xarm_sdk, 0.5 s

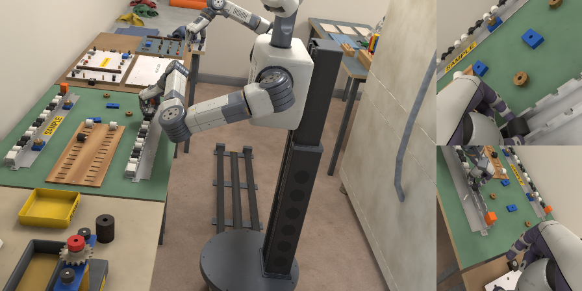R 355 -440 225, 0 0 -100, 77 64 0, 25, tips 15 19 124, 15 75 125, 6 43 74, -10 40 66, -21 39 59. L 509 -121 32, 0 0 -100, -100 0 0, 11, tips 15 -27 124, 15 -61 126, 7 -45 62, -10 -43 56, -22 -42 51. Base. Camera 301 1512 813, -5 -88 -48, -99 -1 12
right.set_servo_cartesian([354.7, -440.1, 224.8, 180.0, 0.1, 129.9])
right.set_gripper_position(218)
right.move_thumb(14.6, 19.4, 124.0)
right.move_index(15.3, 74.8, 125.3)
right.move_middle(6.3, 43.3, 73.9)
right.move_ring(-9.8, 40.5, 66.0)
right.move_little(-21.1, 38.7, 59.2)
left.set_servo_cartesian([509.4, -121.3, 31.7, -179.9, 0.1, -90.0])
left.set_gripper_position(96)
left.move_thumb(14.8, -27.5, 124.5)
left.move_index(15.4, -61.1, 125.6)
left.move_middle(6.8, -45.4, 62.4)
left.move_ring(-9.8, -42.8, 55.9)
left.move_little(-22.0, -41.7, 50.9)
base.move(0.0, 0.0, 0.0)

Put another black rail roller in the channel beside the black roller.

right.set_servo_cartesian([354.9, -440.1, 224.7, 180.0, 0.1, 129.9])
right.move_thumb(14.3, 20.0, 124.8)
right.move_middle(6.3, 43.7, 73.7)
right.move_ring(-9.9, 40.5, 66.2)
right.move_little(-20.8, 38.8, 59.2)
left.set_servo_cartesian([512.3, -121.5, 44.4, -179.9, 0.1, -90.1])
left.set_gripper_position(140)
left.move_thumb(14.9, -22.9, 124.4)
left.move_index(15.2, -65.9, 126.0)
left.move_middle(6.8, -45.4, 62.2)
left.move_ring(-9.8, -43.0, 55.7)
left.move_little(-21.3, -40.9, 51.4)
